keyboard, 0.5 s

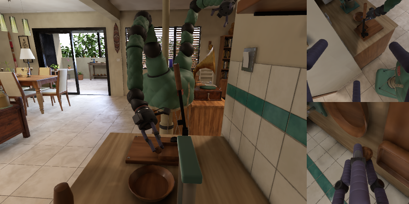R 17 327 543, 40 59 -70, -30 81 51, 28. L 388 -203 1030, -45 57 -68, -89 -25 38, 102. Camera 413, 0 28 96, 100 0 0

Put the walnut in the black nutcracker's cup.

R> d32 r6 w107 q13 x3
